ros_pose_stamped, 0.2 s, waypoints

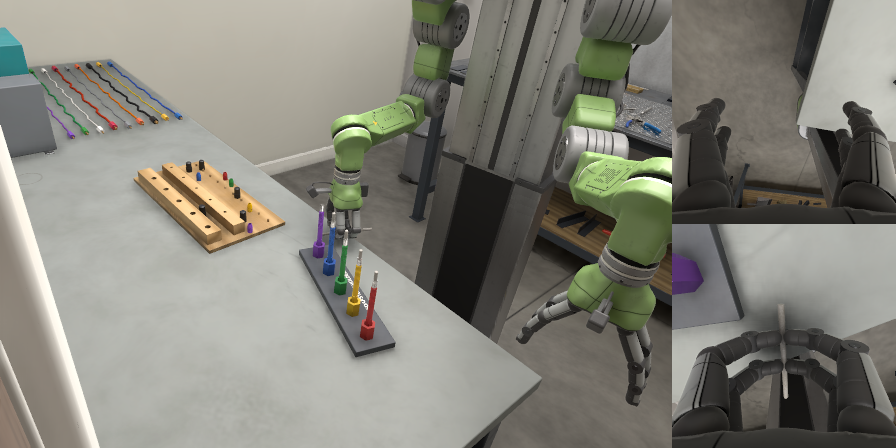R 270 -192 14, 0 0 -100, -56 -83 0, 1, tips 18 -9 130, 18 8 130, -18 8 130, -18 -9 130. L 452 376 177, 0 0 -100, 0 -100 0, 126, tips 18 74 147, 18 -74 147, -18 -74 147, -18 74 147. Base. Camera 1054 394 670, -67 -51 -54, -65 76 8
right_pose: {position: {x: 0.2698, y: -0.1924, z: 0.0135}, orientation: {x: 0.956, y: -0.294, z: -0.001, w: 0.001}}
right_gripper: {position: 0.0009}
right_thumb: {thumb_x: 0.0179, thumb_y: -0.0092, thumb_z: 0.1299}
right_index: {index_x: 0.0184, index_y: 0.0076, index_z: 0.1301}
right_middle: {middle_x: -0.0184, middle_y: 0.0081, middle_z: 0.1303}
right_ring: {ring_x: -0.0184, ring_y: -0.0086, ring_z: 0.1305}
left_pose: {position: {x: 0.4517, y: 0.3762, z: 0.1765}, orientation: {x: -1.000, y: 0.000, z: 0.001, w: 0.000}}
left_gripper: {position: 0.1261}
left_thumb: {thumb_x: 0.0184, thumb_y: 0.0740, thumb_z: 0.1466}
left_index: {index_x: 0.0184, index_y: -0.0741, index_z: 0.1465}
left_middle: {middle_x: -0.0184, middle_y: -0.0741, middle_z: 0.1465}
left_ring: {ring_x: -0.0184, ring_y: 0.0741, ring_z: 0.1465}
base: {forward: 0.0000, left: 0.0000, turn_left: 0.000}

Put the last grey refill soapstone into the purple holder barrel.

right_pose: {position: {x: 0.2702, y: -0.1926, z: 0.0232}, orientation: {x: 0.956, y: -0.294, z: -0.001, w: 0.001}}
right_gripper: {position: 0.0005}
right_thumb: {thumb_x: 0.0180, thumb_y: -0.0053, thumb_z: 0.1278}
right_index: {index_x: 0.0184, index_y: -0.0004, index_z: 0.1251}
right_middle: {middle_x: -0.0184, middle_y: -0.0009, middle_z: 0.1245}
right_ring: {ring_x: -0.0184, ring_y: 0.0014, ring_z: 0.1245}
left_pose: {position: {x: 0.4515, y: 0.3763, z: 0.1765}, orientation: {x: -1.000, y: 0.000, z: 0.001, w: 0.000}}
base: {forward: -0.0002, left: -0.0001, turn_left: 0.000}
